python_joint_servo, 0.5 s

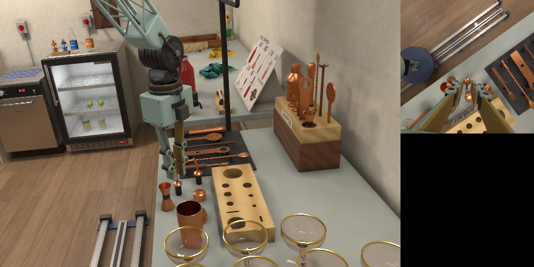R joints -10 27 115 0 38 -85, 678 117 87, 0 0 -100, 100 8 0, 23. Torso joints 32. Camera 123 -583 613, 62 66 -43, 69 -71 -8
arm.servo_j([-0.177, 0.472, 2.009, 0.005, 0.664, -1.483])
arm.gripper.move(0.023)
torso.move(0.032)

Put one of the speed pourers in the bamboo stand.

arm.servo_j([-0.177, 0.489, 2.022, 0.004, 0.629, -1.482])
